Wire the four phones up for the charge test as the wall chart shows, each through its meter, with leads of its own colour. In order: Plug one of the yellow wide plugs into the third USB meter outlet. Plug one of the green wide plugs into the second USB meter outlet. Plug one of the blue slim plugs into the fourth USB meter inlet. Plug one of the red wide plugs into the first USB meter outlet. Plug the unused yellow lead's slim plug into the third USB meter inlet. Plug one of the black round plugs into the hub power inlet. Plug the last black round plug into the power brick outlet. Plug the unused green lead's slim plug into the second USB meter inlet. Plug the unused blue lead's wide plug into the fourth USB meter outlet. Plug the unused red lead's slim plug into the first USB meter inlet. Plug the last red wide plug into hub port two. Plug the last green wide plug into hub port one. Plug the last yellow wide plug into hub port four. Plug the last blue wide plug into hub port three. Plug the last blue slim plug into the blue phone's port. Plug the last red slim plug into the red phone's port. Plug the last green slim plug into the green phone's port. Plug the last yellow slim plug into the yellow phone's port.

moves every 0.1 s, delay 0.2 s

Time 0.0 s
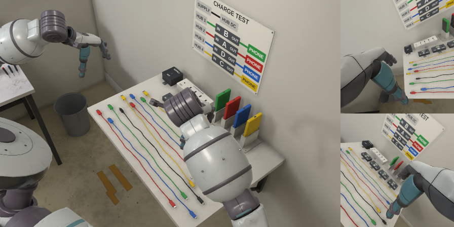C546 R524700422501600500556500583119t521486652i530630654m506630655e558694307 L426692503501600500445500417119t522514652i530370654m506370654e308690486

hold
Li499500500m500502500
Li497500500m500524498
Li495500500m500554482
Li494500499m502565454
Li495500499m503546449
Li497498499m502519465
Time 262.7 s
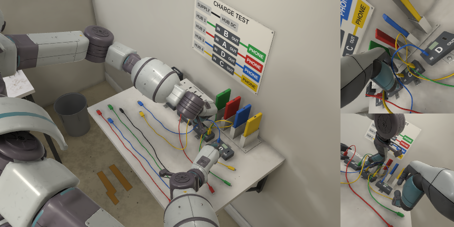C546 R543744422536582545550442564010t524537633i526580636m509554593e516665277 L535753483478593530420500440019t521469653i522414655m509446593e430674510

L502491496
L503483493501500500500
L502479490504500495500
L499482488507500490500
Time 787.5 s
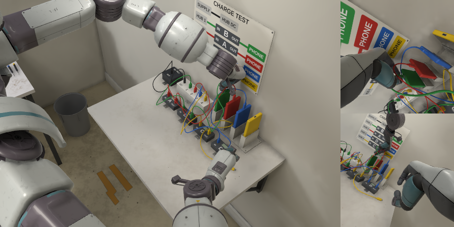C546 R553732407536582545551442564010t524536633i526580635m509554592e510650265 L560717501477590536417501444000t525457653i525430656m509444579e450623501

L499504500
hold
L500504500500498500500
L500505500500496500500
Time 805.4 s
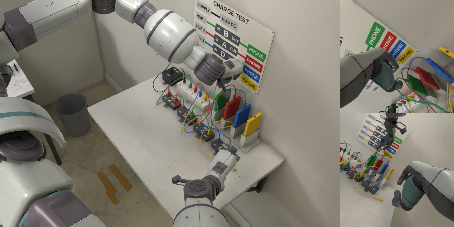C546 R554732407536582545551443564010t524536633i526580635m509554592e510650264 L559704494497590544423526442038t522468653i530401655m506419634e446618505

L500465482m500499502e501479494
L493462478498500500500m500499502e497476498
L484467475495500500500m500499502e491478505
L471481476490501500500m500499502e481487518
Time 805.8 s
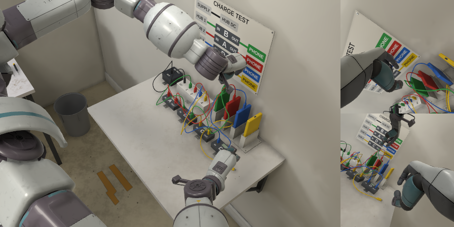C546 R554731407536582545551442564010t524536633i526580635m509554592e510650264 L559693488497590544423526442038t522468653i530401655m506418636e446613504

L460493478486501500500m500499502e472494527
L453500480484501500500m500499502e467500531
L452501480484501500500m500498502e466503531
L453502479484502500500m500498502e466506530
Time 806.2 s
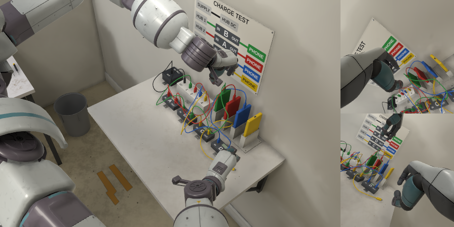C546 R554732407536582545551442564010t524536633i526580635m509554592e510650264 L547687477499595530422518440039t522468653i530401655m506416639e439607510

L454503478484502501500m500498502e466508528
L457502480485501501500m500499502e467508525
L462502483487501501500m500499502e471508520
L476502490491501500500m500499502e481506513
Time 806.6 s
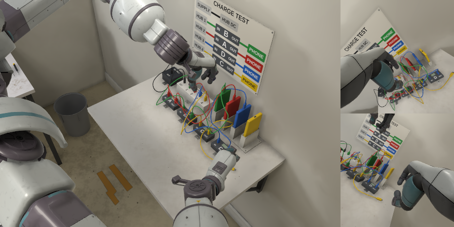C546 R554732407536582545551442564010t524536633i526580635m509554592e510650264 L528687468501600510421506440040t522468653i530401655m506414642e425609522

L491501496m500498502
L499502499m500498502
Lm500498502
hold
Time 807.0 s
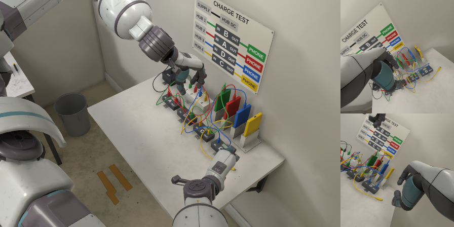C546 R553732407536582545551443564010t524536633i526580635m509554592e510650264 L520688464501600500420501440042t522468653i530401655m506412645e417611528

Lm500498502
hold
Lm500498502
B500500499
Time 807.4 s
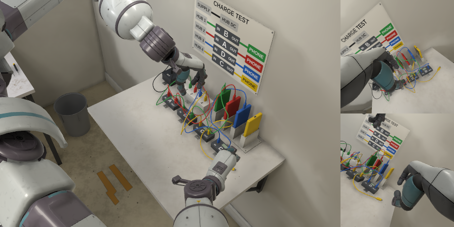C546 R554732407536582545551442564010t524536633i526580635m509554592e510650264 L520688464501600500420500440043t522469653i530401655m506409647e417611528

Lm500498502 B500500490
B500500475
Lm500498502 B500500464
B500500468
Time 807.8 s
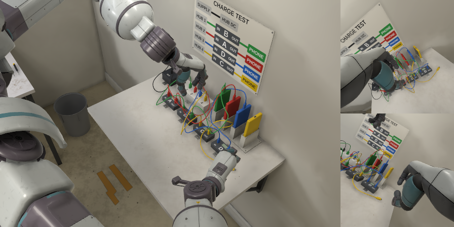C546 R554732403538582543553443563010t524536633i526580635m509554592e507650261 L522688460501600499418500442044t522469653i530401655m506407649e421611527

Lm500498502 B500500483
hold
Lm500498502
Lm500498502
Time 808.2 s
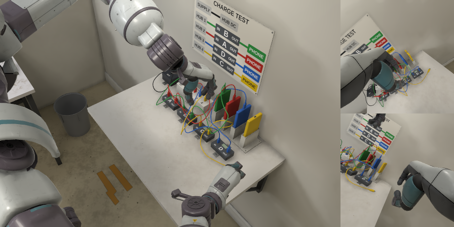C546 R555732391540582542556442559010t524536633i526580635m509554592e499650253 L527688450501600500415500448045t522469653i530401655m506405651e430611524

Lm500498502
Lm500498501
Lm500498501
hold
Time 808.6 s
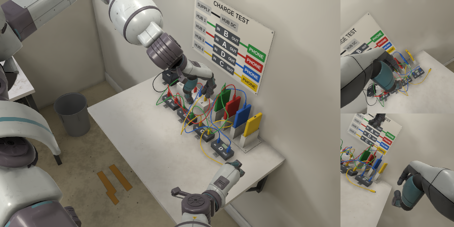C546 R555732392540582541556442559010t524536633i526580635m509554592e500650254 L527688452501600499415500447046t522469653i530401655m506402654e430611525

hold
hold
Lt500513500i494501500m501540467
Lt500517500i494498500m502544440
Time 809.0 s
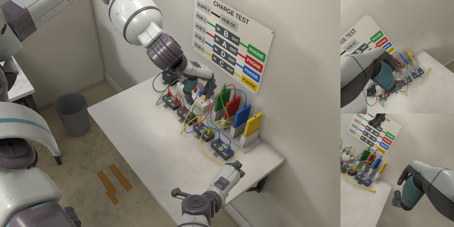C546 R555732392540582541556442559010t524536633i526580635m509554592e500650254 L527688452501600500415500447047t522469653i530401655m506401655e430611524

Lt500517500i494494500m501530447
Lt500514500i497491500m501506474
Lt500512500i498489500m501501493
Lt500511500i499489500
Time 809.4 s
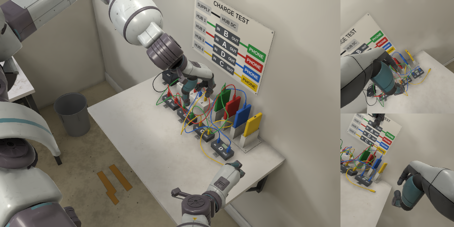C546 R555732392540582541556442559010t524536633i526580635m509554592e500650254 L527688452501600500415500447044t521486653i523397655m508445597e430611525

Lt500511500i499490500
Lt500510500i500490500
Li500494500
Lt500509499i500494499
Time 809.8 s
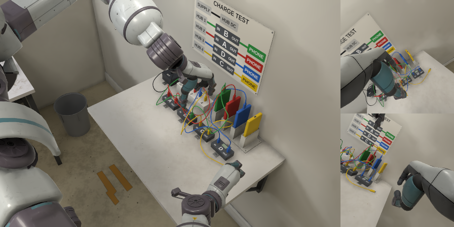C546 R555732392540582541556442559010t524536633i526580635m509554592e500650254 L527688452501600500415500447066t521501653i521383655m509445593e430611525

Lt500509499i500492498
hold
R503504506498499502500t500502500i500498500 L499505498498498498500t500494501i500506501
R508513519492496505500t500500499i500498499 L496514494493495493500t500488501i500511501
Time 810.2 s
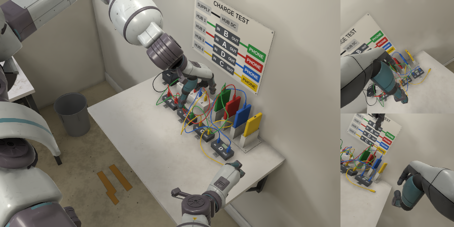C546 R555732392540582541556442559010t524536633i526580635m509554592e500650254 L527688452501600500415500447084t521512652i521371653m509445593e430611525

R512520531488494509500t500499500i500499500 L494524491489493490500t500486501i500509501
R514523538486493510500t500499500i500499500 L493527491487491488500t500488500i500507500e489534512
R515523539485493511500t500503499i500496499m500500499 L493527491487491487500t500489500i500508500e489536510
R514524538485492511500t500502500i500501500m500500501 L492527489487491487500t500489500i500510500e488539509
